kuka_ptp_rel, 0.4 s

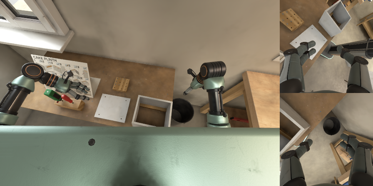R joints 1 15 116 13 -107 57, 435 -302 272, 15 -4 -99, 62 -78 12, 74, tips 0 -46 145, 12 45 146, -12 45 147. L joints -6 50 102 93 -89 44, 377 300 312, -8 -68 -73, -81 -39 44, 57, tips 0 38 146, 12 -36 147, -12 -36 147. Torso joints 914. Base. Camera 114 2 894, 42 0 -91, 1 -100 0

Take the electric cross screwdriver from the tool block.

R: GRIP(73.8)
L: PTP_REL {A1 0.86, A2 5.56, A3 -4.74, A4 -5.24, A5 0.78, A6 -15.92}
L: GRIP(57.1)
